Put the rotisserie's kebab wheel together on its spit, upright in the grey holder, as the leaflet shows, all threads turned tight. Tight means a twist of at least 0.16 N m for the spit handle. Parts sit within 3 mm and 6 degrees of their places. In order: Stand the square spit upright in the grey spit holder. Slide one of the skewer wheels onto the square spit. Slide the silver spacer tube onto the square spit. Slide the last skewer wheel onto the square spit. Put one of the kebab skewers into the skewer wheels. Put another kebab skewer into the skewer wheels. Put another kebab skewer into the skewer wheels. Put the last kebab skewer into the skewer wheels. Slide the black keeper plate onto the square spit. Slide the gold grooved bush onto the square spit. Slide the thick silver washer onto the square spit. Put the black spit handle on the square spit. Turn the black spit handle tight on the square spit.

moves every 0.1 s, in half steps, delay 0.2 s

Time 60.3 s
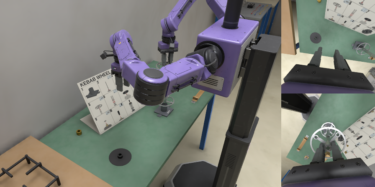C533 R533637533500600500404500473025e584546589 L478636473499600500556500583041e505585394

R500514500
R500514500
R500514500
R500514500
R500514500
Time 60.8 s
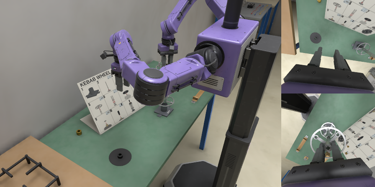C533 R533640533500600500404500473025e583547589 L478636473499600500556500583041e505585394

R500514500
R502514499
R502514499
R502514499
R500514500
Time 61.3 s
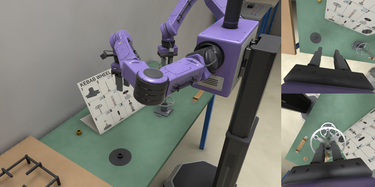C533 R533643533500600500404500473025e581548588 L478636473499600500556500583041e505585394

R500514500
R500514500
R500514500e494512506
R500514500e492514506
R500514500e494512506
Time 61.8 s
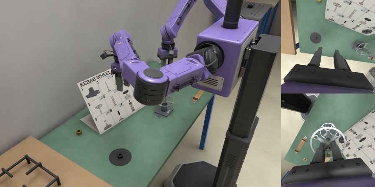C533 R533646533500600500404500473025e580549588 L478636473499600500556501583041e505585394

R501514502e495508503
R501514502e494506501
R502514499e493506499
R502514499e493506499
R502514499e495506498
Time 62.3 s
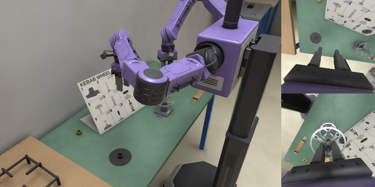C533 R533649533500600500404500473025e579551589 L478636473499600500556501583041e505585394

R500514500e495506498
R500514500e495506498
R500514500e493506499
R500514500e493506499
R500514500e493506499
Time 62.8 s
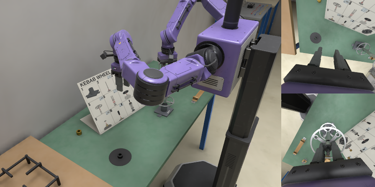C533 R533652533500600500404500473025e577552588 L478636473499600500556500583041e505586394

R500514500e495506498
R500514500e495506498
R502514499e495506498
R502512499e495504498
Re496504500
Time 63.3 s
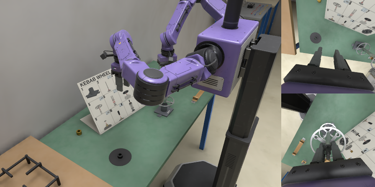C533 R533655533500600500404500473025e576554588 L478636473499600500556500583041e505586394

R500504500
hold
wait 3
R500502500499500498520
hold
hold
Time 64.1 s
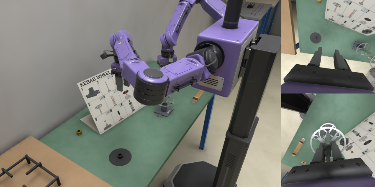C533 R533656533500600500404500473025e575554588 L478636473499600500556500583041e505585394

hold
R503496501
R503474501
R500446500
R500422500
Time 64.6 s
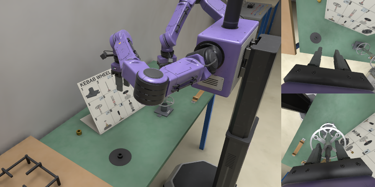C533 R533657533501600500404501473045e575555588 L478636473499600500556500583041e505585394

R500408504501500502491e543462509
R501408522
R498416547500502500500
R496442582499506498500
R494472612499510498500e566510560
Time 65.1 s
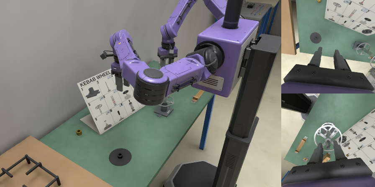C533 R533643533500600500404500473036e582549589 L478636473499600500556500583041e505585394

R494502633500514500500e563526566
R494522642500518500500e558536566
R496534645500520500500e555540561
R495540643502520499500e550540555
R495542643502520499500e546542548
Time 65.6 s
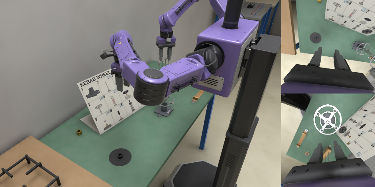C533 R532638553500600499402500479036e594550600 L478636473499600500556500583041e505585394

R495542643502520499500e543542543
R496542645502520499500e539542538
R496542645502520499500e534542534
R495540643503518501500e529540530
R495542634503518501500e520540525
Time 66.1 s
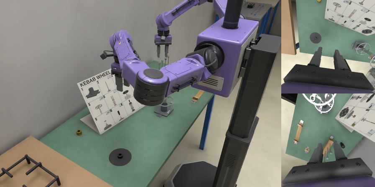C533 R531645580500600499400500493036e603558610 L478636473499600500556500583041e505586394

R496544607501516502500
R498548573500512500500
R498538539
hold
hold
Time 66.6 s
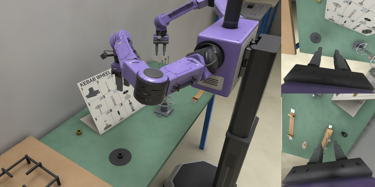C533 R530653604500600499400500504036e607566614 L478636473499600500556500583041e505585394

hold
hold
hold
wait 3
R498522496
R495544496
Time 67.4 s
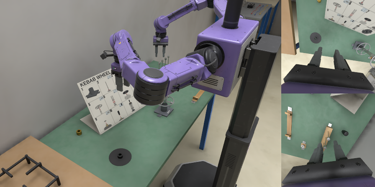C533 R530656606500600499400500505036e606567615 L478636473499600500556501583041e505585394

R495558496502502499500
R496560497e479526502
R498554496
R501548497
R500532500
